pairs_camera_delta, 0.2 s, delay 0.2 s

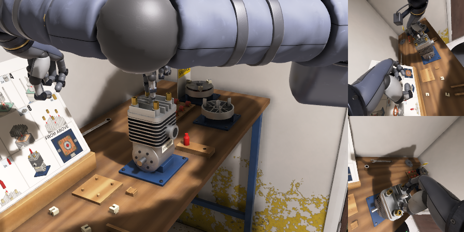R -57 -65 974, 1 91 42, -14 -41 90, 32, tips 14 23 125, 24 71 125, 6 71 125, -10 40 65, -22 39 58. L -245 -39 773, 1 91 42, -23 41 -88, 12, tips 17 -28 106, 17 -67 108, 7 -43 74, -10 -40 66, -22 -39 59. Base. Camera 1380, -1 -91 -42

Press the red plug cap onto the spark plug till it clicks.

R: position x=+4 y=-45 z=-15 rotation rx=+0.0 ry=-8.9 rz=-4.6 grip=+1 thumb thumb_x=+0 thumb_y=+0 thumb_z=+0 index index_x=+0 index_y=+0 index_z=+0 middle middle_x=+0 middle_y=+0 middle_z=+0 ring ring_x=+0 ring_y=+0 ring_z=+0 little little_x=+1 little_y=+0 little_z=+1 | L: position x=+0 y=+0 z=+0 grip=+1 thumb thumb_x=+0 thumb_y=+0 thumb_z=+0 index index_x=+0 index_y=-1 index_z=-1 middle middle_x=+0 middle_y=+0 middle_z=+0 ring ring_x=+0 ring_y=+0 ring_z=+0 little little_x=+0 little_y=+0 little_z=+0 | base forward=+0 left=+0 turn_left=+0.0
